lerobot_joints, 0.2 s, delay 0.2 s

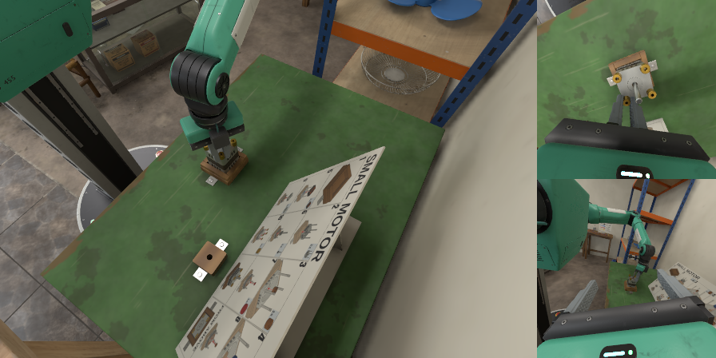R joints -26 48 44 133 -37 75 -82, 323 -309 329, 14 99 -7, 90 -10 42, 110. L joints 102 24 -118 109 -87 65 -129, 510 71 99, 1 0 -100, 51 86 1, 13. Torso joints 638. Base. Camera 795 -177 617, -27 42 -87, 84 54 0
{"right_j1.pos": -26.3, "right_j2.pos": 48.5, "right_j3.pos": 43.8, "right_j4.pos": 132.6, "right_j5.pos": -37.0, "right_j6.pos": 75.3, "right_j7.pos": -81.9, "right_grip.pos": 100, "left_j1.pos": 102.0, "left_j2.pos": 24.5, "left_j3.pos": -118.3, "left_j4.pos": 109.3, "left_j5.pos": -87.5, "left_j6.pos": 64.7, "left_j7.pos": -129.2, "left_grip.pos": 12, "t1.pos": 638.3, "forward.pos": 0.0, "left.pos": 0.0, "turn_left.pos": 0.0}

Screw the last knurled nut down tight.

{"right_j1.pos": -26.2, "right_j2.pos": 48.5, "right_j3.pos": 43.8, "right_j4.pos": 132.6, "right_j5.pos": -37.0, "right_j6.pos": 75.3, "right_j7.pos": -81.9, "right_grip.pos": 100, "left_j1.pos": 101.9, "left_j2.pos": 24.5, "left_j3.pos": -118.1, "left_j4.pos": 109.5, "left_j5.pos": -88.1, "left_j6.pos": 64.9, "left_j7.pos": -134.9, "left_grip.pos": 0, "t1.pos": 638.3, "forward.pos": -0.2, "left.pos": 0.0, "turn_left.pos": 0.0}
